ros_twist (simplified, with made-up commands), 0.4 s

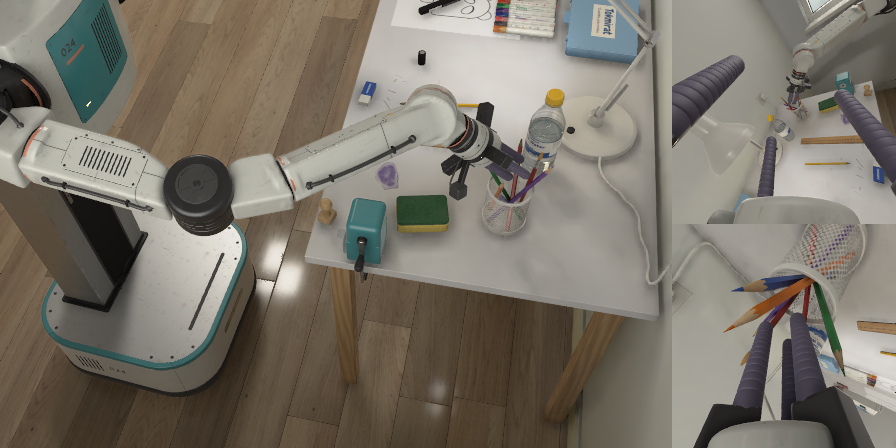R 910 59 920, 65 27 -71, -65 -29 -70, 26. L 616 381 1189, 45 -89 -7, -84 -39 -37, 116. Camera 870 -833 1973, -19 54 -82, 96 27 -5

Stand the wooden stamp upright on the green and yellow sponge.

right_twist: {linear: {x: -0.088, y: -0.033, z: 0.156}, angular: {x: 0.00, y: -0.01, z: 0.00}}
right_gripper: {position: 0.052}
left_twist: {linear: {x: 0.000, y: 0.000, z: 0.000}, angular: {x: 0.00, y: 0.00, z: 0.00}}
left_gripper: {position: 0.116}
